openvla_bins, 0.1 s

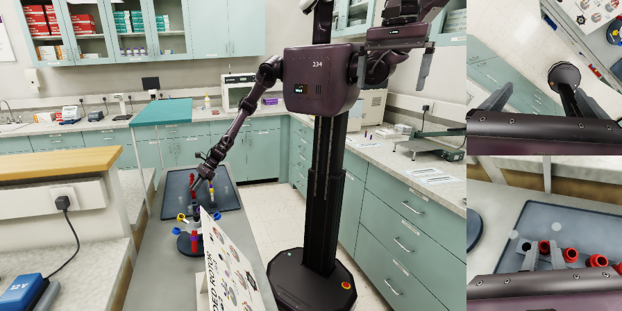R -194 160 1254, -58 81 -6, -49 -29 82, 18. L 356 -164 581, 5 93 36, -72 -22 66, 110. Base. Camera 684, -5 -93 -36

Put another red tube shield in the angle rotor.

128 120 125 128 128 128 22 128 128 128 128 128 128 255 128 128 128
